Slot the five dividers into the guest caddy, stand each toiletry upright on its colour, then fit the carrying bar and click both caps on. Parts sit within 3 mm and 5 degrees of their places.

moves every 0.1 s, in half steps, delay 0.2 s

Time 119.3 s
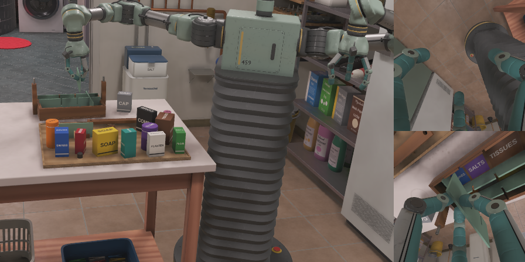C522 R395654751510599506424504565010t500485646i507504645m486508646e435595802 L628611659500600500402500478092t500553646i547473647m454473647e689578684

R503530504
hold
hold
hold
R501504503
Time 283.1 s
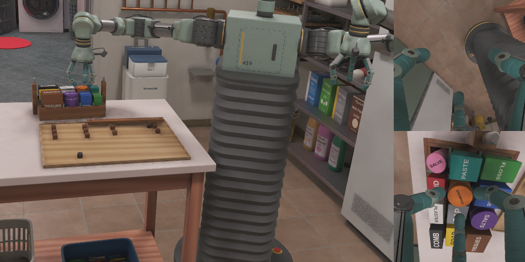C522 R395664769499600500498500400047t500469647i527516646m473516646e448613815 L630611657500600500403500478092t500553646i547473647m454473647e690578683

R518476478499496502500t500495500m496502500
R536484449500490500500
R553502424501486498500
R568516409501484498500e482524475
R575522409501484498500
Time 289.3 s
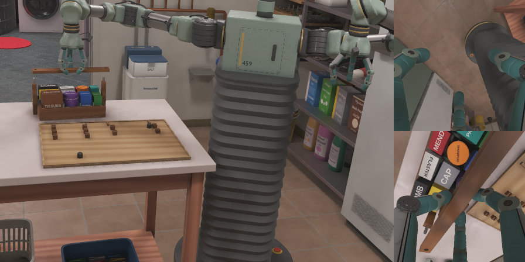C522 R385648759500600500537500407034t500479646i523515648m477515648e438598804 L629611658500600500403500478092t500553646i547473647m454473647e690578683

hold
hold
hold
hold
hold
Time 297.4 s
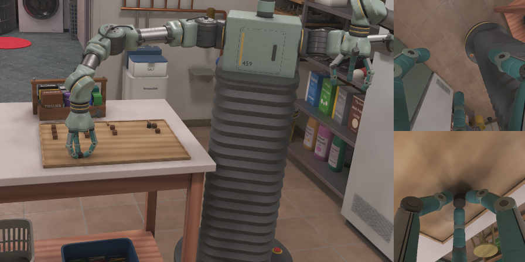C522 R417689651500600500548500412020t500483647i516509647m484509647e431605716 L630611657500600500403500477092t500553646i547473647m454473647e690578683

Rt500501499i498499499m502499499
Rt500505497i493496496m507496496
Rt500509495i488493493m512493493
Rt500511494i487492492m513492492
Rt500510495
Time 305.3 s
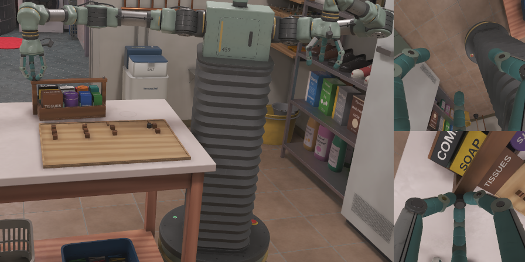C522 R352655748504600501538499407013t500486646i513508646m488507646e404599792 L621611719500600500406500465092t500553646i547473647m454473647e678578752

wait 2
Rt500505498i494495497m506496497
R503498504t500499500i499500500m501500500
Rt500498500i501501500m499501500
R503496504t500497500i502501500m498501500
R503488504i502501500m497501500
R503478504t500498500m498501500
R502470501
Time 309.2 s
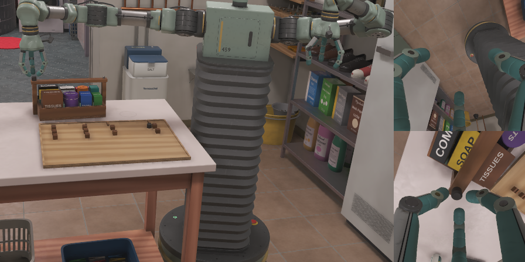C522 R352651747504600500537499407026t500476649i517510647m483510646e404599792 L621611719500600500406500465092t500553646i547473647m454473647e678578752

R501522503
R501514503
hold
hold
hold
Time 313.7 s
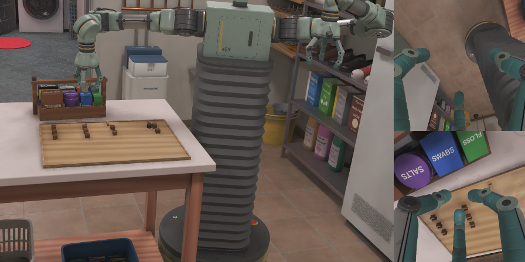C522 R411663739501600500586499450028t500478647i520512647m481511647e404607808 L621611719500600500406500465092t500553646i547473647m454473647e678578752

R626532483498460499500
R626532483498460499500
R628534484498460499500
R628534484500460500500
R626534483500460500500
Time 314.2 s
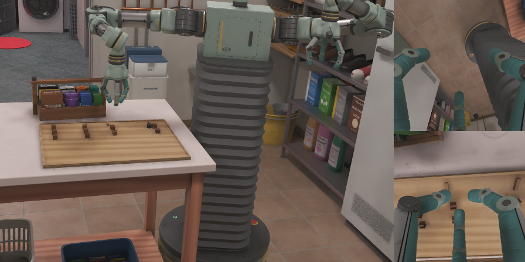C522 R439671735500600501598500479028t500478647i520512647m481511647e404602792 L622611719500600500406500465092t500553646i547473647m454473647e678578752

R625532482500460500500e533474359
R602534486498468499500e536486379
R567538492498478499500e529498416 L501498503
R532530499e516506456
hold
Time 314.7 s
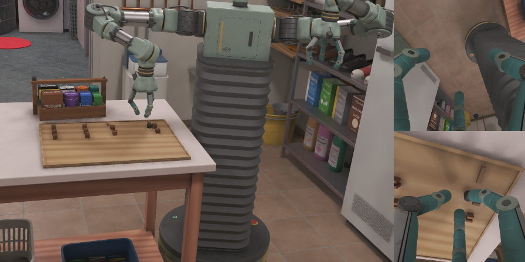C522 R465679731499600500600501507028t500478647i520512647m481511647e410597766 L622611719500600500406500465092t500553646i547473647m454473647e678578752

R503504504
hold
R500498500
hold
R499506497
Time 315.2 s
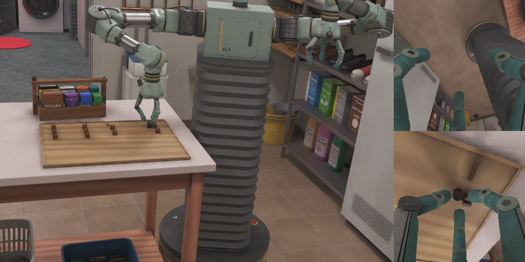C522 R468683731500600500600500510028t500478647i520512647m481511647e411598764 L622611719500600500406500465092t500553646i547473647m454473647e678578752

R499518497
R499526497
R500530500
R499522502
hold
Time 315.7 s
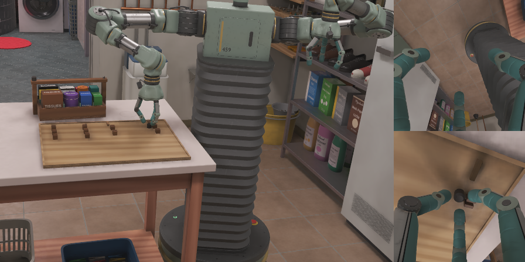C522 R467686730500600500600500510028t500478647i520512647m481511647e412600762 L622611719500600500406500465092t500553646i547473647m454473647e678578752

hold
R501498503
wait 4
R500498500
hold
hold
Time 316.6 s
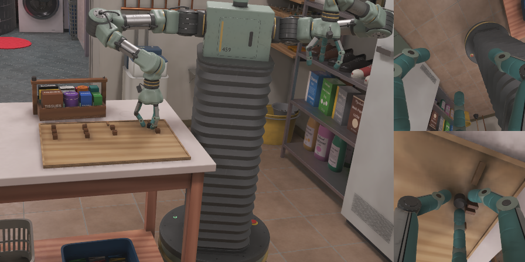C522 R467689730500600500600500510028t500478647i520512647m481511647e412600762 L622611719500600500406500465092t500553646i547473647m454473647e678578752

R499498502
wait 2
Rt500506500i496497500m505497500
hold
Rt500506500i495497500m505497500
Rt500506500i495497500m505497500
Rt500505500i495497500m505497500
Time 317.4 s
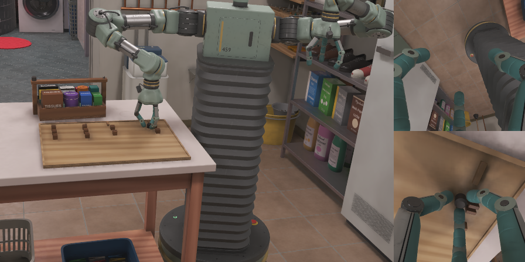C522 R467689730500600500600500510019t500483647i516509647m485509647e412600762 L622611719500600500406500465092t500553646i547473647m454473647e678578752

Rt500502499i498499499m503498499
Rt500505497i493496496m508495495
Rt500509495i488493493m513493492
Rt500511494i485492491m515492491
Rm514492492
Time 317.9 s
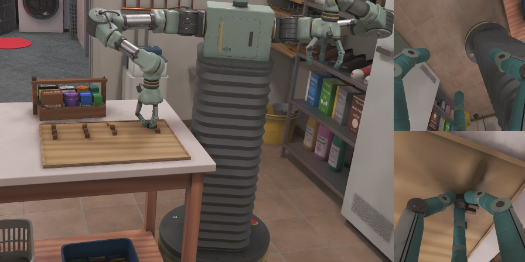C522 R467689730500600500600500510014t500486647i514508647m487507647e412600762 L622611719500600500406500465092t500553646i547473647m454473647e678578752

hold
hold
R493476510m514493492
R481456519
R454436539500502500500
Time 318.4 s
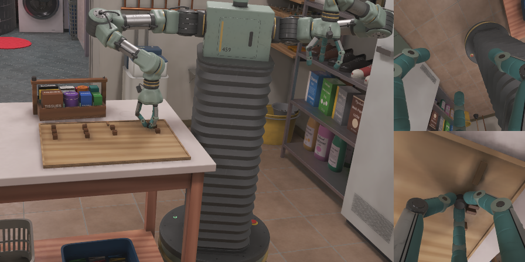C522 R467689730500600500600500510012t500487646i513508646m488507647e412600762 L622611719500600500406500465092t500553646i547473647m454473647e678578752

R431432559500504500500
R415428575500506500500
R411430580
R411430580500504500500
R412430578502506501500
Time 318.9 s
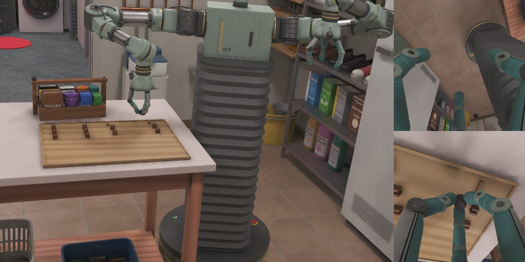C522 R454675740500600500600500507012t500487646i513508646m488507647e404602792 L622611719500600500406500465092t500553646i547473647m454473647e678578752

R413428576502506501500
R411428575502506501500
R410428577502506501500
R409428579
R409428579501506503500
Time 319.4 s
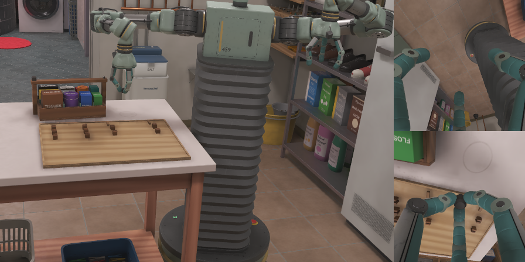C522 R434660757501600500600499503012t500487646i513508646m488507647e407610824 L622611719500600500406500465092t500553646i547473647m454473647e678578752

R416434573
R437464555501504503500
R462494534502502501500
R483510516
hold
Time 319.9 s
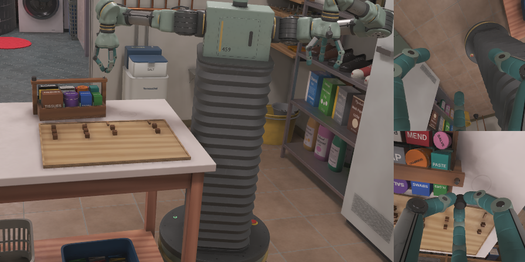C522 R417648772500600500600500500012t500487646i513508646m488507647e413605841 L622611719500600500406500465092t500553646i547473647m454473647e678578752

hold
hold
hold
R501506503
R500514504
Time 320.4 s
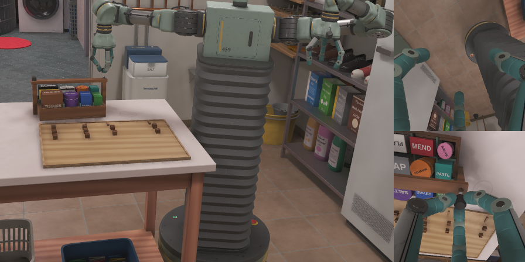C522 R415649773500600500600500500012t500487646i513508646m488507647e414605841 L621611719500600500406500465092t500553646i547473647m454473647e678578752

R500520504
R501520503
R501522503e502518501
R501520503
R503514504
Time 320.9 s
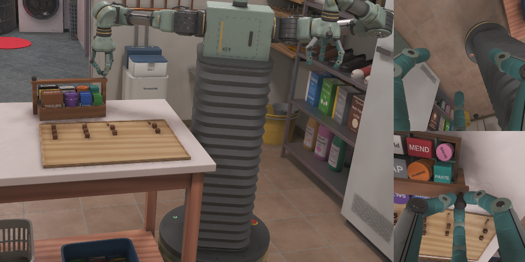C522 R415653773500600500600500500012t500487646i513508646m488507647e414607842 L621611719500600500406500465092t500553646i547473647m454473647e678578752

Ri487492493m515494492
hold
hold
Rt500507497i490494495m511495494
R501500503t500502499i496498498m504498498
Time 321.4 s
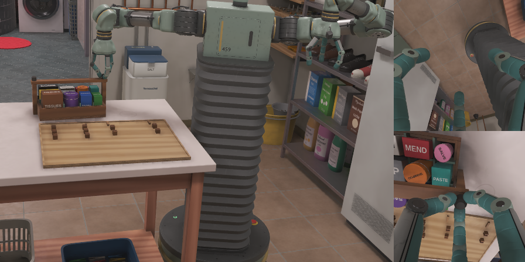C522 R415656773500600500600500500012t500487646i514507646m488508647e415609842 L622611719500600500406500465092t500553646i547473647m454473647e678578752

R501498503t500499500i500501500m499500500
R501496503t500498500i501501500m498501500
R501488503t500497500i503502500m498502500
R501478503t500497500m497502500
R502470501i502501500
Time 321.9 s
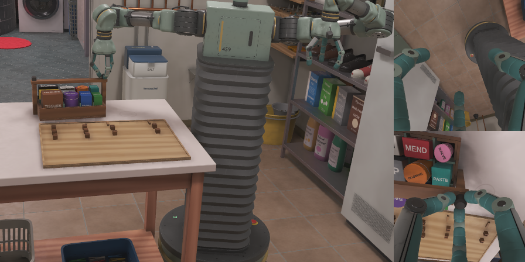C522 R415655773500600500600500500018t500484646i516509647m485509647e415608842 L622611719500600500406500465092t500553646i547473647m454473647e678578752

R504468502t500498500
R511476501t500498500
R521486502
R528494503
R529498501
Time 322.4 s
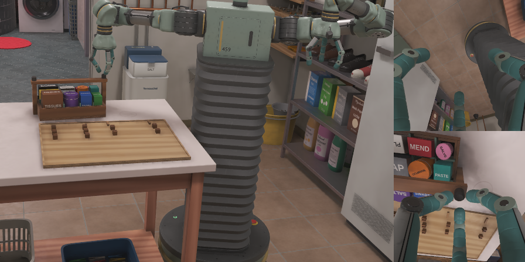C522 R417650773500600500600500499023t500481646i518510647m483510647e414606842 L622611719500600500406500465092t500553646i547473647m454473647e678578752

R521502502
R512506502
R504510502
R501514503
R501518503
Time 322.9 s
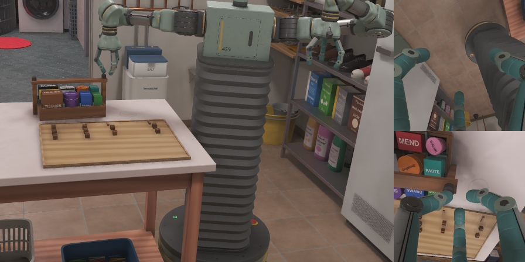C522 R421651773500600500600500500023t500481646i518510647m483510647e414607842 L622611719500600500406500465092t500553646i547473647m454473647e678578752

R501524503t500498501e502518501
R503530504
R503534504t500496503
Rt500495504
Rt500494505
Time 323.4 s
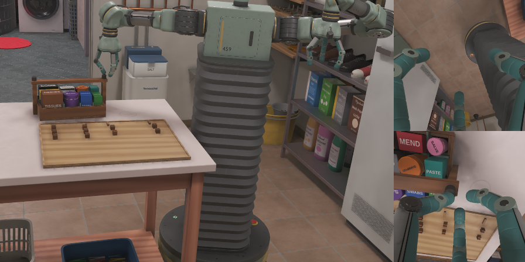C522 R420653773497600499600503499021t500484643i518510647m483510647e414608842 L622611719500600500406500465092t500553646i547473647m454473647e678578752

Rt500492506
Rt500491507
Rt500490507
Rt500489507
R503528504t500488507
R501518503t500488507
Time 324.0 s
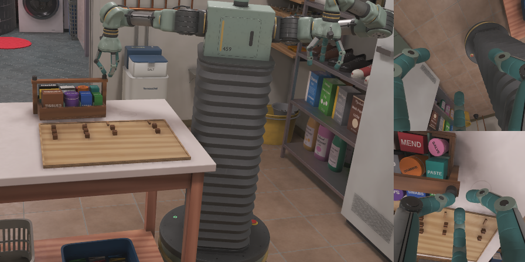C522 R420652773496600499600504499021t500484644i518510647m483510647e414608841 L622611719500600500406500465092t500553646i547473647m454473647e678578752

R501506503t500488507
R500496504t500488507
R496490503t500489505
R486490504
R478492504
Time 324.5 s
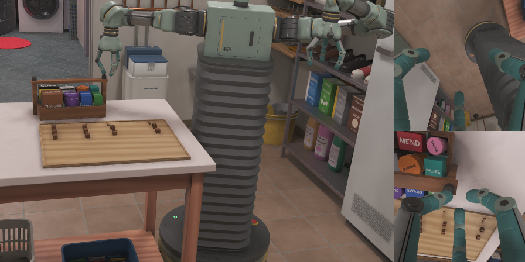C522 R421651773498600501600502500024t500479649i518510647m483510647e414607841 L622612719500600500406500465092t500553646i547473647m454473647e678578752

R472496506t500505497
R476502503t500509496
R485512503t500508496
R495520502
R499524502
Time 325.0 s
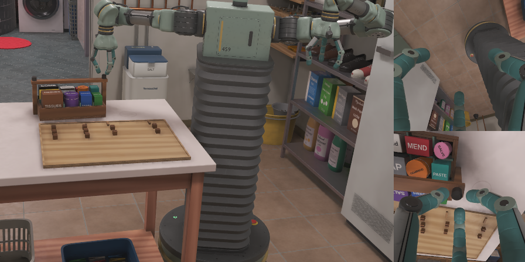C522 R416651773500600500600500500025t500478648i518510647m483510647e414606842 L621611719500600500406500465092t500553646i547473647m454473647e678578752

R502522501e501520498
R501514503e500514496
hold
hold
hold
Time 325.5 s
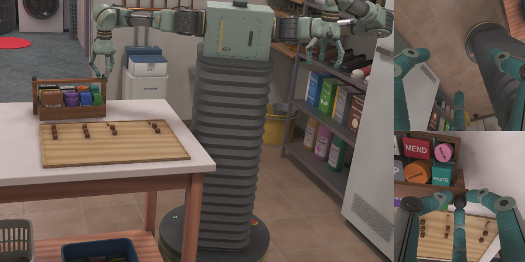C522 R415656773500600501600500500024t500480647i518510647m483510647e415609842 L621611719500600500406500465092t500553646i547473647m454473647e678578752

hold
Rt500506500i495498500m505497500
hold
Rt500506500i495498500m505496500
Rt500506500i495497500m501499499
Rt500503498i497498498m505497497
